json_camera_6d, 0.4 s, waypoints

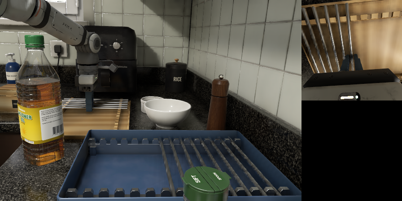R -217 24 896, -3 96 26, 7 26 -96, 14. Base. Camera 1199, 3 -96 -26
{"arm": {"position": [-0.217, 0.024, 0.896], "rotation": [0.997, 0.015, 0.072, 0.065, 0.263, -0.963], "gripper": 0.014}, "base": [0.000, 0.000, 0.000]}

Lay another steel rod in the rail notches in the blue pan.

{"arm": {"position": [-0.217, 0.023, 0.896], "rotation": [0.998, 0.017, 0.063, 0.057, 0.263, -0.963], "gripper": 0.000}, "base": [0.000, 0.000, 0.000]}
